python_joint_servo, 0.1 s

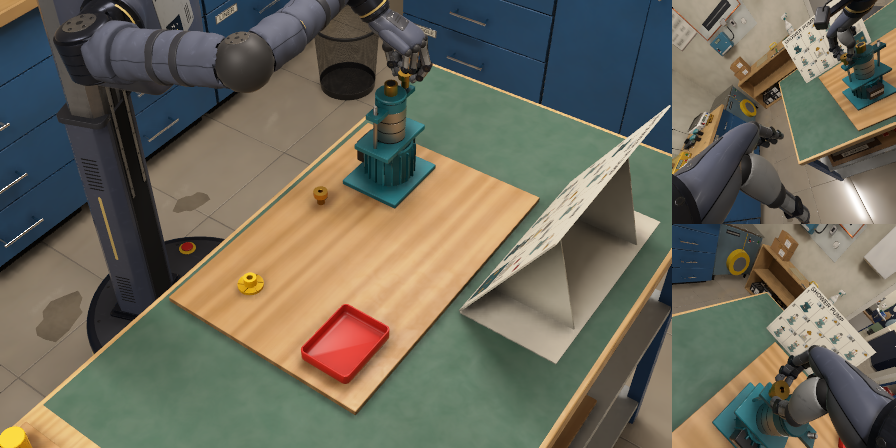R joints 102 14 -92 92 65 -86 84, 579 18 240, 0 0 -100, 100 -10 0, 20, tips 16 29 124, 24 64 125, 7 65 125, -10 41 65, -21 40 58. L joints 83 87 -46 130 93 -88 34, 392 327 331, 0 0 -100, -99 17 0, 96, tips 15 12 123, 21 -106 124, 4 -106 125, -13 -107 122, -28 -104 102. Torso joints 725. Base. Camera 908 -1399 1261, -23 68 -70, 96 29 -3
right.servo_j([1.778, 0.243, -1.614, 1.600, 1.133, -1.501, 1.473])
right.gripper.move(0.020)
right.move_thumb(0.016, 0.029, 0.124)
right.move_index(0.024, 0.064, 0.125)
right.move_middle(0.007, 0.065, 0.125)
right.move_ring(-0.010, 0.041, 0.065)
right.move_little(-0.021, 0.040, 0.058)
left.servo_j([1.445, 1.521, -0.799, 2.273, 1.627, -1.533, 0.599])
left.gripper.move(0.096)
left.move_thumb(0.015, 0.012, 0.123)
left.move_index(0.021, -0.106, 0.124)
left.move_middle(0.004, -0.106, 0.125)
left.move_ring(-0.013, -0.107, 0.122)
left.move_little(-0.028, -0.104, 0.102)
torso.move(0.725)
base.move(0.000, 0.000, 0.000)

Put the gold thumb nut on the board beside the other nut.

right.servo_j([1.737, 0.370, -1.570, 1.645, 1.210, -1.231, 0.975])
right.gripper.move(0.004)
right.move_thumb(0.016, 0.045, 0.119)
right.move_index(0.023, 0.056, 0.123)
right.move_middle(0.005, 0.059, 0.122)
right.move_ring(-0.010, 0.041, 0.062)
right.move_little(-0.020, 0.041, 0.055)
left.servo_j([1.444, 1.521, -0.800, 2.275, 1.625, -1.532, 0.600])
